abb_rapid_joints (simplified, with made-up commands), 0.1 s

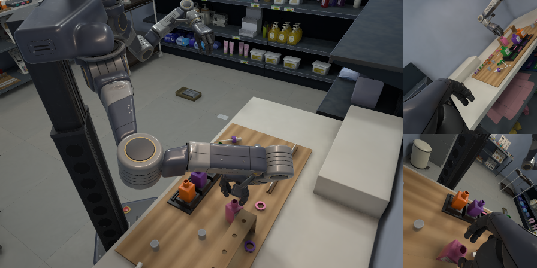R joints 73 74 -94 62 107 -102 -128, 374 -430 125, 0 0 -100, -48 88 0, 34, tips 15 22 124, 24 71 125, 6 71 125, -10 40 66, -21 39 59. L joints 63 51 -37 69 90 -106 -75, 468 356 230, 12 -32 -94, -32 88 -34, 50, tips 14 -14 124, 24 -79 126, 6 -79 125, -10 -40 66, -21 -39 59. Torso joints 684. Base. Camera 198 -952 803, 13 77 -63, 98 -21 -5
T_ROB_R: MoveAbsJ [73.3,74.3,-93.9,62.3,106.6,-102.3,-127.8], v10, fine, tool0;
T_ROB_R: g_MoveTo 33.9;
T_ROB_R: Set_thumb [15.0,22.3,124.0];
T_ROB_R: Set_index [23.7,71.2,125.2];
T_ROB_R: Set_middle [6.5,71.3,125.3];
T_ROB_R: Set_ring [-9.9,39.8,66.4];
T_ROB_R: Set_little [-21.3,38.6,59.4];
T_ROB_L: MoveAbsJ [63.5,51.1,-37.1,69.2,90.5,-106.4,-75.4], v10, fine, tool0;
T_ROB_L: g_MoveTo 49.6;
T_ROB_L: Set_thumb [14.4,-14.4,124.4];
T_ROB_L: Set_index [24.1,-79.2,125.6];
T_ROB_L: Set_middle [6.4,-78.7,125.2];
T_ROB_L: Set_ring [-9.8,-39.9,66.1];
T_ROB_L: Set_little [-21.0,-38.7,59.4];
Set_torso [684.1];
Set_base [0.0,0.0,0.0];

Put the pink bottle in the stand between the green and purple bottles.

T_ROB_R: MoveAbsJ [72.8,72.6,-94.5,60.9,105.1,-101.1,-129.1], v100, fine, tool0;
T_ROB_R: g_MoveTo 32.8;
T_ROB_R: Set_thumb [15.0,23.7,124.0];
T_ROB_R: Set_index [23.7,69.3,125.2];
T_ROB_R: Set_middle [6.5,69.3,125.3];
T_ROB_R: Set_ring [-9.9,39.8,66.5];
T_ROB_R: Set_little [-21.1,38.6,59.3];
T_ROB_L: g_MoveTo 49.7;
T_ROB_L: Set_thumb [14.5,-14.9,124.4];
T_ROB_L: Set_index [24.1,-79.4,125.6];
T_ROB_L: Set_ring [-9.9,-39.8,66.0];
T_ROB_L: Set_little [-20.7,-38.8,59.5];
